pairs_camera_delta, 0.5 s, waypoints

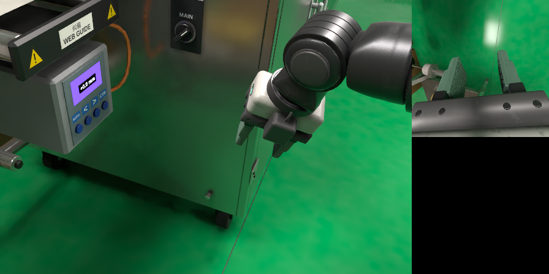R 82 0 607, -27 52 81, 94 33 10, 47. Camera 997, 6 -79 -62

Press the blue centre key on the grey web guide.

position x=-39 y=-5 z=+54 rotation rx=+18.0 ry=-13.0 rz=-1.1 grip=-47
